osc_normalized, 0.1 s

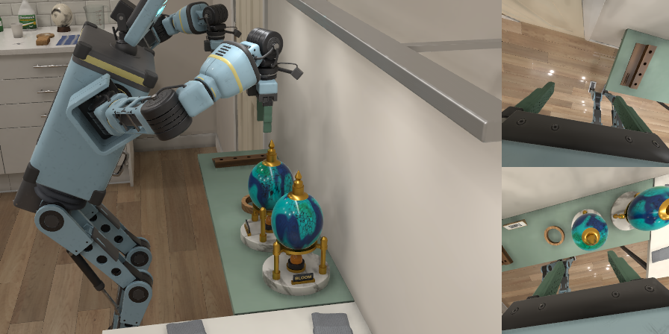R 468 -436 1139, -1 0 -100, -1 -100 0, 80. L 435 319 1078, 0 0 -100, 0 -100 0, 110. Base. Camera 176 -1940 1694, 15 90 -41, 99 -17 -1

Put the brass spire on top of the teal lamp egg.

[-0.090, 0.107, 0.002, 0.000, 0.000, 0.000, -0.46, 0.000, 0.000, 0.000, 0.000, 0.000, 0.000, -1.00, 0.000, 0.000, 0.000]
